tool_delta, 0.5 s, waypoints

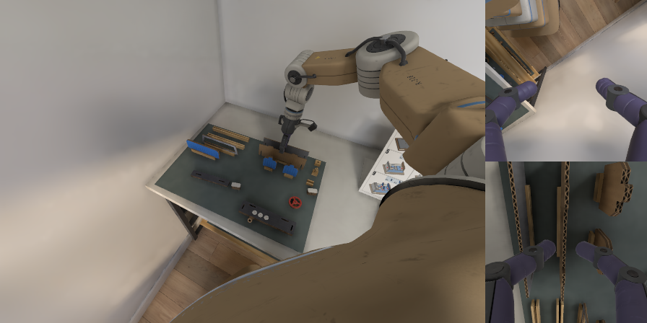R 162 555 509, -4 100 -7, -43 -8 -90, 20, tips 0 -19 146, 0 18 147. L -339 148 -91, -1 100 0, -87 -1 -49, 60, tips 0 39 146, 0 -38 146. Base. Head -31 52. Camera 651, 0 78 62, 100 0 0

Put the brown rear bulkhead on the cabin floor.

R500497527501501500499t500500500 L500500500500500500501t500500500i500500500 B500500500
